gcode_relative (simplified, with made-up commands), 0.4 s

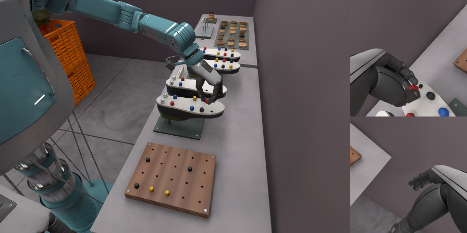R 407 -196 240, 0 0 -100, 100 0 0, 96, tips 15 -12 123, 21 106 124, 4 106 125. L 538 335 157, 0 0 -100, -100 5 0, 8, tips 16 -34 124, 24 -57 125, 6 -58 125. Base. Camera 627 -218 586, -26 68 -68, 94 34 -1

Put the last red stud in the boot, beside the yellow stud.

T2 G91 G1 X-19.0 Y90.1 Z-0.3 A0.2 B0.1 C7.2 S0.0
